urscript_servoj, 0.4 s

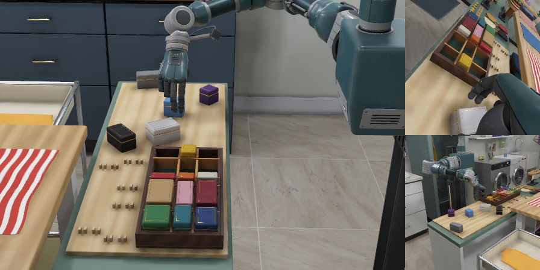R joints 104 65 -112 98 128 -61 -65, 494 -221 915, 0 0 -100, 10 100 0, 57, tips 15 11 125, 24 83 126, 6 83 125, -10 41 65, -22 40 58. Torso joints 633. Base. Camera 411 1326 1647, 1 -88 -47, -100 -2 1
servoj([1.8221, 1.1430, -1.9596, 1.7051, 2.2402, -1.0638, -1.1415])
rq_move(103)
set_thumb([0.015, 0.011, 0.125])
set_index([0.024, 0.083, 0.126])
set_middle([0.006, 0.083, 0.125])
set_ring([-0.010, 0.041, 0.065])
set_little([-0.022, 0.040, 0.058])
set_torso([0.633])
set_base([0.000, 0.000, 0.0000])

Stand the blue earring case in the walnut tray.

servoj([1.7891, 1.2168, -1.9415, 1.4239, 2.3041, -1.2336, -1.3870])
set_thumb([0.015, 0.010, 0.125])
set_middle([0.006, 0.083, 0.126])
set_ring([-0.010, 0.041, 0.066])
set_little([-0.021, 0.039, 0.060])
set_base([0.000, 0.000, -0.0002])
